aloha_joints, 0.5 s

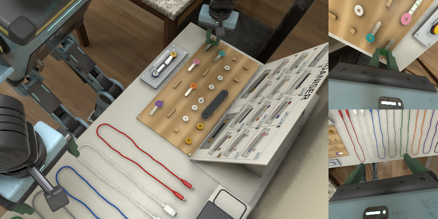R joints 146 65 -82 110 -68 114 -130, 425 -345 272, 0 1 -100, 0 -100 -1, 110. L joints 116 62 -90 118 86 -87 -19, 454 296 29, 0 0 -100, -97 -26 0, 20. Torso joints 344. Base. Camera 660 -363 813, -23 40 -89, 84 53 2
[2.033, 1.089, -1.573, 2.058, 1.497, -1.516, -0.340, 0.18, 2.548, 1.130, -1.435, 1.912, -1.193, 1.984, -2.266, 1.00, 0.344, 0.000, 0.000, 0.000]

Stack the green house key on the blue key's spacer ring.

[2.108, 1.020, -1.565, 2.149, 1.562, -1.564, -0.862, 0.13, 2.550, 1.129, -1.434, 1.911, -1.191, 1.986, -2.265, 1.00, 0.343, 0.000, 0.000, 0.000]
